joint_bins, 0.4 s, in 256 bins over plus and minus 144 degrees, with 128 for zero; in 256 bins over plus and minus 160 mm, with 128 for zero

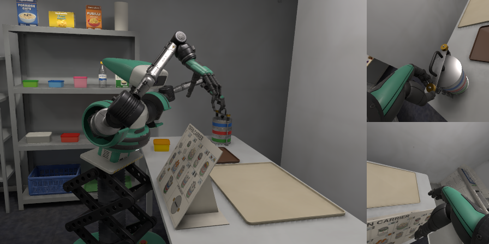R joints 130 37 -57 97 81 -115 55, 494 -136 1170, 0 0 -100, 100 0 0, 96, tips 15 -12 123, 21 106 124, 4 106 125, -13 107 122, -28 104 102. L joints 81 110 -54 51 120 -82 -54, 287 772 962, 0 1 -100, -100 -1 0, 19, tips 17 -29 124, 24 -63 126, 7 -63 125, -10 -40 59, -21 -39 54. Torso joints 125. Base. Camera 867 -1206 1312, -38 90 -21, 92 39 3

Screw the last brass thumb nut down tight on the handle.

128 128 128 128 128 128 128 255 128 128 128 128 128 128 128 128 128 128 128 128 128 128 128 127 126 131 124 127 125 124 11 127 127 128 128 128 128 128 127 128 128 128 127 128 128 127 128 128 128 128
